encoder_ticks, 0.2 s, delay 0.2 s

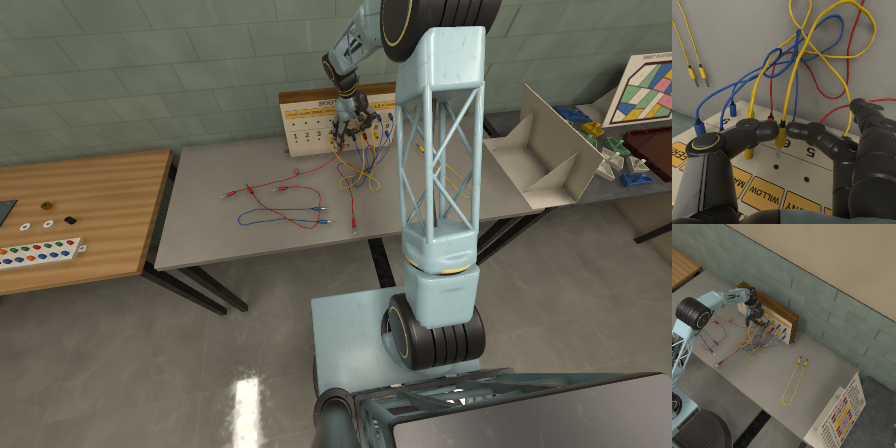R joints -1 36 7 91 -27 54 -75, 803 -13 164, 9 -30 -95, -13 94 -31, 7, tips 0 -18 157, 30 94 176, 0 12 160, -30 94 176. Torso joints 494. Base. Camera 8 194 781, 52 -8 -85, -14 -99 0
2037,2453,2122,3083,1737,2657,1189,7,0,-18,157,30,94,176,0,12,160,-30,94,176,494,0,0,2048

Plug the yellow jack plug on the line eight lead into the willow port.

2035,2457,2122,3073,1739,2664,1193,0,0,-7,151,30,94,176,0,-8,148,-30,94,176,494,0,0,2048
